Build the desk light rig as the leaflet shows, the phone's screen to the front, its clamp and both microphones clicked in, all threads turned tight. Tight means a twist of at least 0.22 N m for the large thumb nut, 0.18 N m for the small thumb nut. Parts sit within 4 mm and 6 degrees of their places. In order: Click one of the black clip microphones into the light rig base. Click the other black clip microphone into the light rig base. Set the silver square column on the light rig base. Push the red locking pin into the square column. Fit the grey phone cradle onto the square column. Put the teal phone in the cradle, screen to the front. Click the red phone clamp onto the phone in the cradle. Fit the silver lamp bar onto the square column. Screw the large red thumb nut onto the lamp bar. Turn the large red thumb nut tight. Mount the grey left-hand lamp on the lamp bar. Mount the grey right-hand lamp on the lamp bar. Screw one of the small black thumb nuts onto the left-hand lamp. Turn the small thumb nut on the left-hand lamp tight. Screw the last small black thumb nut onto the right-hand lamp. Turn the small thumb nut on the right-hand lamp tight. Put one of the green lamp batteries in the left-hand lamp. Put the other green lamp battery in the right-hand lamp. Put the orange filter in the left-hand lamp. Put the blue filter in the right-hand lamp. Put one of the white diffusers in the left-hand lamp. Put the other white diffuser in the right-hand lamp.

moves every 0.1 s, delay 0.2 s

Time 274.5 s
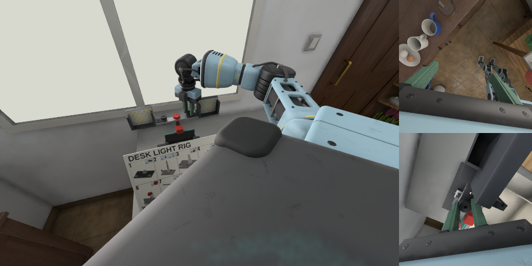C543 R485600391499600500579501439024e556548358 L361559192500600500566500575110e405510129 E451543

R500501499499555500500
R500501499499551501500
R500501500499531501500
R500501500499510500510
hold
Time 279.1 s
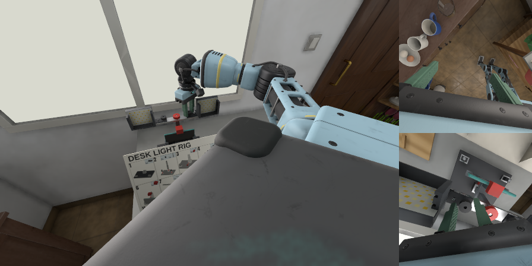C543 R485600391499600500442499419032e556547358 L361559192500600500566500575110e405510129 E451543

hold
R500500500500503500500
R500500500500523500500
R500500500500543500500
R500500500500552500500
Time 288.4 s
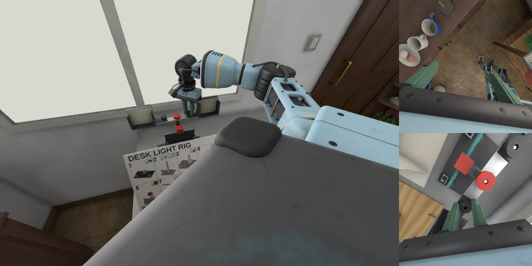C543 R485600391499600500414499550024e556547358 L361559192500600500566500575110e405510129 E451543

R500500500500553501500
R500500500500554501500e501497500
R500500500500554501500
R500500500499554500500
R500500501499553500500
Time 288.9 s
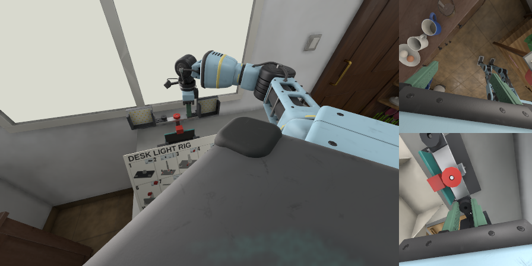C543 R485600391499600500499500600024e556548358 L361559192500600500566500575110e405510129 E451543

R500500500500553500500
R500500500500554500500
R500500500500553501500e501498500
R501500500500553501500
R501500500500554500500
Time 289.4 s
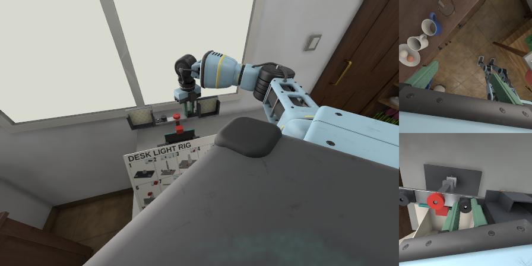C543 R485600391499600500585501553024e555548358 L361559192500600500566500575110e405510129 E451543

R500500500499554500500
R500500500499554500500
R500500500500553500500e501498500
R501501499500553500500
R501501500500554501500
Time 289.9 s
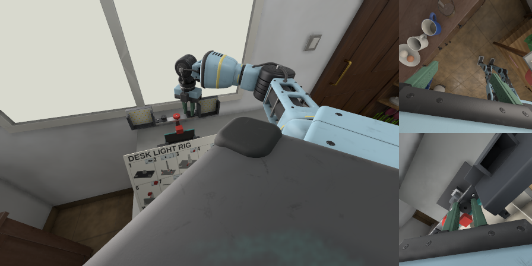C543 R485600391499600500589501455024e556548358 L361558192500600500566500575110e405510129 E451543

R500501500499554500500
R500501500499553500500
R500501499500550500500
R500501499500531500500e501497499
R500501500500511500510
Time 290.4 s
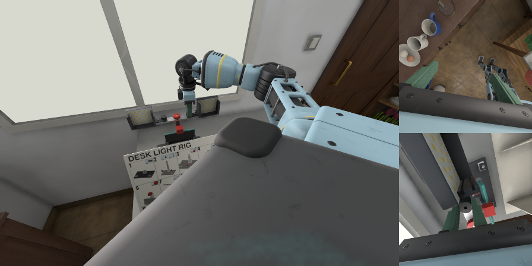C543 R486600391499600500509500400024e556548357 L361558192500600500566500575110e406510129 E451543

hold
hold
hold
R500499500500496500500
R500499500500477500500
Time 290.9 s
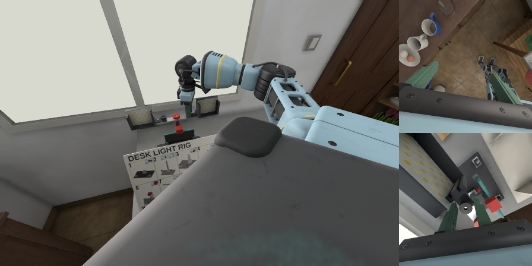C543 R485601391499600500490500401034e556548358 L360559192500600500566500575110e405510130 E451543

R500500500500457500500
R500500501500448500500
R500500501500446500500
R500500500501447500500
R500500500501447500500
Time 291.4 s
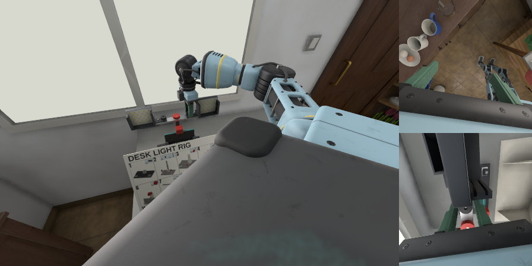C543 R485601391499600500553500415034e556548358 L360559192500600500566500575110e405510130 E451543

R500500500501446500500e499497501
R499500500500446500500
R500500500500446499500
R500500500501447500500
R499500500501447500500
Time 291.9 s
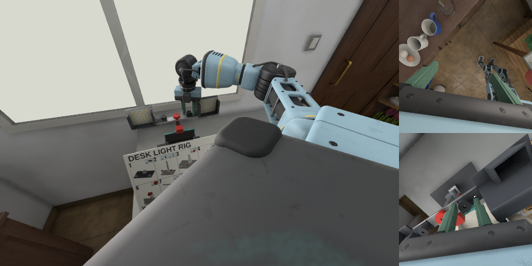C543 R485600391499600499600501501035e556547358 L361559192500600500566500575110e405510129 E451543

R500501501500446500500
R500501500500446500500
R500501500501446500500e500497500
R499501500501447500500
R499499500500447500500
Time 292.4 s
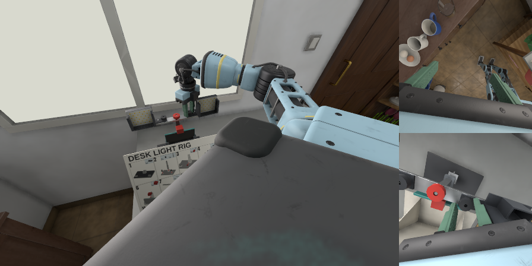C543 R485601391499600500551501586034e556548358 L361559192500600500566500575110e405510129 E451543

R500500499500446500500
R500500500501446500500
R500500500501446500500
R500500500500447499500
R501500500500447499500e500497500
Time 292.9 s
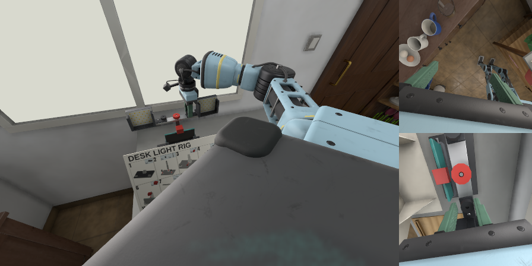C543 R485601391499600500452499588034e556548358 L360559192500600500566500575110e405510130 E451543

R500500499500446500500
R500500499500446500500
R500500500500447500500
R500500501501447500500
R501500500501450500500
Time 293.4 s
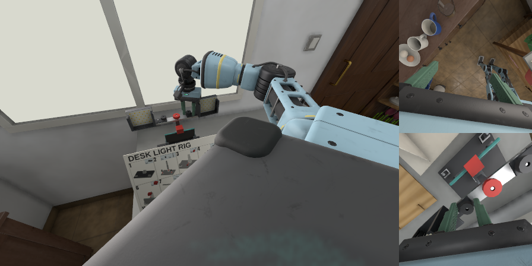C543 R485601391499600500400499505034e556548358 L361559192500600500566500575110e405510130 E451543

R500501501500469500500
R500501501500489500500
hold
hold
R500500500500478500500
